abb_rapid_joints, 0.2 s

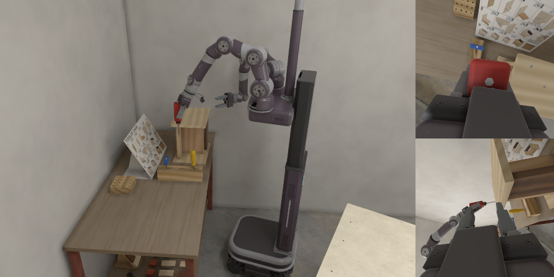R joints 44 72 26 84 -96 -89 88, 439 -243 1103, 61 79 -1, 0 -2 -100, 46. L joints -2 15 46 86 -33 13 53, 524 196 1175, 39 11 -91, 33 -94 3, 46. Torso joints 961. Base. Camera -223 1785 1908, 30 -84 -45, -94 -34 0
T_ROB_R: MoveAbsJ [43.6,71.7,25.8,83.5,-96.0,-89.2,88.0], vmax, fine, tool0;
T_ROB_R: g_MoveTo 46.3;
T_ROB_L: MoveAbsJ [-2.3,14.6,45.8,85.8,-33.4,12.7,53.3], vmax, fine, tool0;
T_ROB_L: g_MoveTo 45.8;
Set_torso [960.8];
Set_base [0.0,0.0,0.0];

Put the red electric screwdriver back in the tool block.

T_ROB_R: MoveAbsJ [43.2,77.7,20.6,74.4,-95.8,-90.1,96.4], vmax, fine, tool0;
T_ROB_L: MoveAbsJ [-0.9,14.4,59.9,74.8,-46.0,13.9,68.9], vmax, fine, tool0;
T_ROB_L: g_MoveTo 35.8;
Set_base [0.0,0.2,0.0];
